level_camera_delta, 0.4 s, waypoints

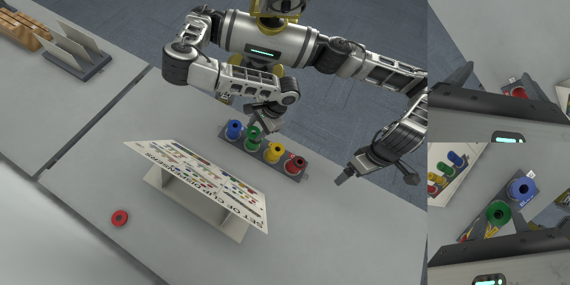R 171 620 323, -20 98 -8, -41 -1 91, 50. L 482 612 160, 7 98 -19, -95 0 -32, 105. Base. Camera 744, 4 91 41, 100 -4 0

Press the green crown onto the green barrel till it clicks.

R517506499500500499490 L500500500 B500500500
